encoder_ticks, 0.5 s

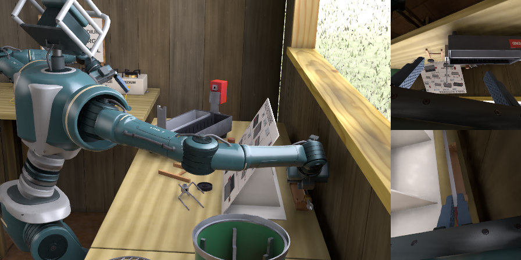R joints 71 68 -70 50 -53 71 -79, 554 -520 93, 48 52 -71, 77 -64 5, 7. L joints 53 102 -48 120 -46 58 -67, 377 314 209, 34 -65 -68, 94 28 20, 110. Torso joints 375. Base. Camera -523 -1439 705, 56 77 -31, 81 -59 2
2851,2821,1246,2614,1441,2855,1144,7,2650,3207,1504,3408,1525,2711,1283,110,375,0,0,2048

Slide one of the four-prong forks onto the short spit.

2838,2959,1269,2720,1469,2882,1161,0,2650,3208,1504,3408,1525,2710,1282,110,375,0,0,2048
